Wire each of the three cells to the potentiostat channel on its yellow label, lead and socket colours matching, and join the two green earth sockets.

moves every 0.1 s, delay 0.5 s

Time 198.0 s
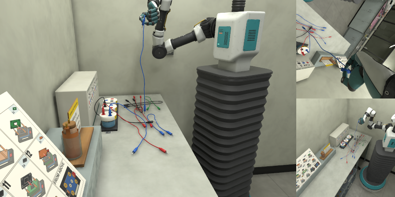C519 R486495541429540442570540441001t517534607i519554609m506546562r490543556l478542551e512535606

R496516505501511496500
R496517506500512495500
R496519506500513494500
R495519507499514494500
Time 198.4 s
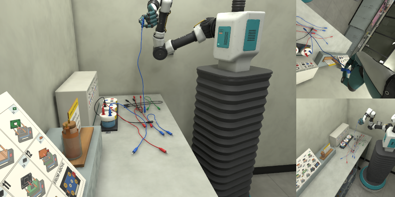C519 R485499542426544448567539437001t517534607i519554609m506546562r490543556l478542551e513538607

R495519507498514494500
R495519507496515494500
R494519508495516493500
R494519507494517493500
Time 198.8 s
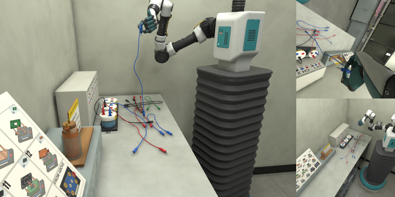C519 R483507546422549462558535426001t517534607i519554609m506546562r490543556l478542551e518545608

R494519506493517493500
R493520505492517494500
R491520505490517495500
R490520505488517497500
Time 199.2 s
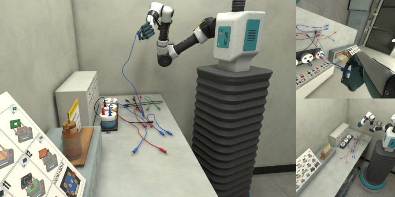C519 R480516550420556476544526414001t517534607i519554609m506546562r490543556l478542551e523551612

R490519506488516500500
R491519506488516503500t500511492i503486491
R492520508489515505500t501510493i503487492
R493520509491514506500t501511492i503486491
